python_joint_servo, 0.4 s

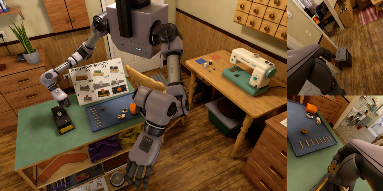R joints -2 43 88 80 -87 -92, 350 -431 130, 0 0 -100, 2 100 0, 19, tips 15 28 124, 22 63 125, 5 61 125, -12 42 56, -28 39 51. L joints 41 28 99 29 -102 4, 592 425 470, 0 0 -100, -100 0 0, 96, tips 15 12 123, 26 -105 124, 5 -106 125, -16 -106 122, -40 -102 103. Torso joints 735. Base. Camera 840 642 1050, -61 -46 -65, -57 82 -5
right.servo_j([-0.039, 0.752, 1.536, 1.401, -1.521, -1.614])
right.gripper.move(0.019)
right.move_thumb(0.015, 0.028, 0.124)
right.move_index(0.022, 0.063, 0.125)
right.move_middle(0.005, 0.061, 0.125)
right.move_ring(-0.012, 0.042, 0.056)
right.move_little(-0.028, 0.039, 0.051)
left.servo_j([0.709, 0.495, 1.733, 0.506, -1.776, 0.078])
left.gripper.move(0.096)
left.move_thumb(0.015, 0.012, 0.123)
left.move_index(0.026, -0.105, 0.124)
left.move_middle(0.005, -0.106, 0.125)
left.move_ring(-0.016, -0.106, 0.122)
left.move_little(-0.040, -0.102, 0.103)
torso.move(0.735)
base.move(0.000, 0.000, 0.000)

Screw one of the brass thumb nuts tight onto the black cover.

right.servo_j([0.200, 0.755, 1.153, 1.348, -1.687, -1.924])
right.gripper.move(0.005)
right.move_thumb(0.016, 0.042, 0.120)
right.move_index(0.021, 0.056, 0.123)
right.move_middle(0.005, 0.055, 0.123)
right.move_little(-0.027, 0.039, 0.051)
